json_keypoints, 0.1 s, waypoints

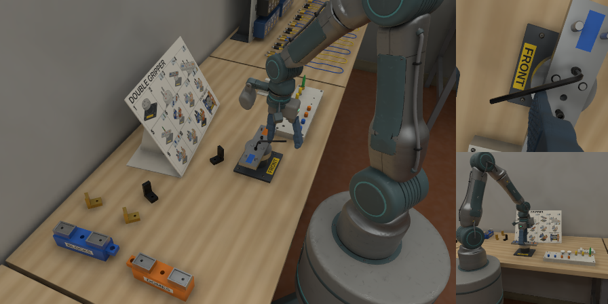R 393 -134 971, 1 1 -100, 98 22 1, 72. Base. Camera 11 661 1695, 42 -61 -67, -81 -59 3
{"arm": {"points": [391.5, -134.4, 1091.4, 347.9, -143.6, 970.9, 437.4, -123.6, 971.9]}, "base": [0.0, 0.0, 0.000]}

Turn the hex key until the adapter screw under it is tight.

{"arm": {"points": [366.9, -100.7, 1091.4, 320.9, -111.8, 972.0, 410.3, -91.2, 970.9]}, "base": [1.1, -0.5, 0.000]}
